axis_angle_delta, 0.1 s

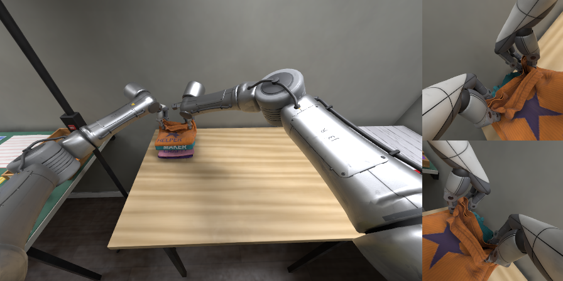R 808 96 102, -5 -2 -100, 94 33 -5, 3, tips 16 35 136, 27 52 135, 7 56 137, -12 52 132. L 808 224 102, -5 1 -100, -95 32 5, 4, tips 16 -36 135, 26 -55 136, 6 -57 137, -11 -52 132. Base. Camera 142 -1 559, 76 -2 -65, -3 -100 0

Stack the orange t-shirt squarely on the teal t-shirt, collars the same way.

right position: 0.3 -0.1 -0.9; rotation: -0.93 -0.03 0.36 0.2; gripper: 0.0; thumb: 0.4 3.3 -1.2; index: -0.6 -1.3 -0.6; middle: -0.1 -1.0 -0.6; ring: 0.0 -0.1 -0.1
left position: 0.2 0.1 -0.9; rotation: 0.71 -0.69 -0.11 0.1; gripper: 0.0; thumb: 0.3 -2.8 -1.1; index: -0.4 1.5 -0.7; middle: 0.0 1.0 -0.5; ring: 0.0 -0.1 0.0
base: 0.0 0.0 0.0
